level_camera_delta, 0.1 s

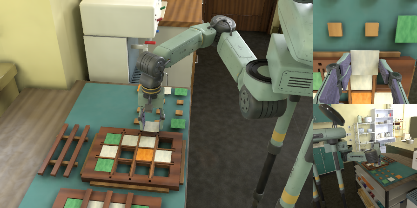R -14 730 857, 1 100 1, 99 -1 -12, 54. Base. Camera 1557, 0 60 80, 100 0 0

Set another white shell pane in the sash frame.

R491500445499500500497 B500500500
